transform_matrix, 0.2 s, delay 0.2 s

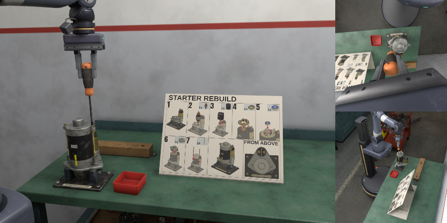R 416 -101 371, 0 0 -100, -41 91 0, 31. Camera -300 -674 495, 88 38 -27, 39 -92 -2
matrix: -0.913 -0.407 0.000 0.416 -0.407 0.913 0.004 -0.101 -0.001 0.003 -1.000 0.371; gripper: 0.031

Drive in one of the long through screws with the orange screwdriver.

matrix: -0.855 0.519 -0.008 0.415 0.519 0.855 -0.006 -0.098 0.004 -0.009 -1.000 0.368; gripper: 0.023
